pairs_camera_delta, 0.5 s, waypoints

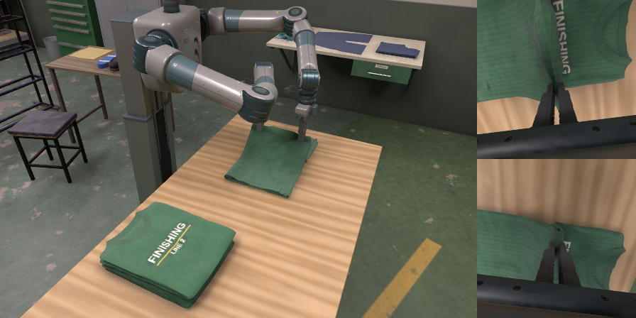R 96 -136 1529, -1 82 57, 44 -50 75, 8. L 265 -88 1464, -1 82 57, 44 -51 74, 8. Base. Camera 872, 1 -82 -57

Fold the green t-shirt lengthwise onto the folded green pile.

R: position x=+23 y=-63 z=+14 rotation rx=+0.1 ry=+0.0 rz=-0.1 grip=-3 | L: position x=+23 y=-62 z=+14 rotation rx=+0.2 ry=-0.1 rz=+0.1 grip=-3
